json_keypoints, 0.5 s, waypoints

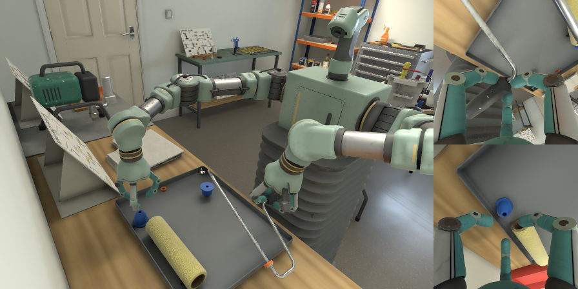R 647 -190 91, 0 9 -100, -49 87 8, 47, tips 0 -31 133, 27 16 133, -28 16 132. L 402 89 170, -3 -31 -95, 96 -28 6, 22, tips 0 17 129, 21 -9 132, -17 -6 131. Base. Camera 874 413 654, -57 -65 -50, -78 63 6
{"right": {"points": [647.5, -200.4, 210.2, 663.6, -219.3, 88.1, 630.5, -161.2, 93.2], "thumb": [0.0, -31.2, 132.9], "index": [27.4, 15.9, 132.7], "middle": [-27.5, 15.7, 132.5]}, "left": {"points": [405.3, 126.4, 283.7, 422.2, 82.9, 171.1, 381.5, 94.7, 168.4], "thumb": [0.0, 16.9, 128.6], "index": [21.2, -9.4, 131.6], "middle": [-16.6, -5.8, 130.6]}, "base": [0.0, 0.0, 0.000]}

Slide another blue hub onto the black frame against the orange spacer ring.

{"right": {"points": [647.2, -190.4, 137.9, 663.4, -220.1, 18.0, 630.4, -161.8, 17.8], "thumb": [0.0, -31.1, 132.9], "index": [27.2, 15.7, 132.6], "middle": [-27.7, 15.7, 132.4]}, "left": {"points": [405.1, 126.4, 284.6, 414.9, 85.1, 171.5, 388.3, 92.8, 169.8], "thumb": [0.0, 13.1, 127.3], "index": [-1.8, -0.6, 113.7], "middle": [3.3, -4.5, 117.6]}, "base": [0.1, 0.1, 0.000]}
